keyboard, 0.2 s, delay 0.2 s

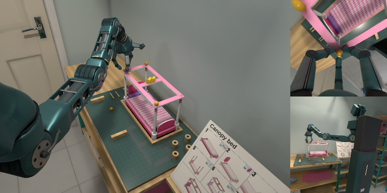R -96 530 907, 0 100 0, -58 0 -81, 27, tips 0 -22 153, 19 11 152, -19 11 152. Base. Camera 790, 1 62 78, 100 -2 0

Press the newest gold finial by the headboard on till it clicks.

> x3 thumb 0 3 1 index -1 -1 1 middle 2 -1 1
